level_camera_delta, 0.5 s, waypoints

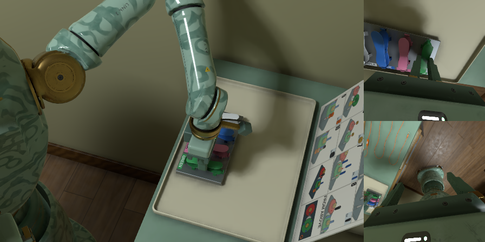R -290 819 336, 0 100 0, -88 0 -48, 110. L 49 1051 704, 1 100 -2, -31 -1 -95, 17. Base. Camera 1096, 0 79 62, 100 0 0

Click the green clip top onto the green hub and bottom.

R502500500500500500500 L499494500500500501492 B500500500
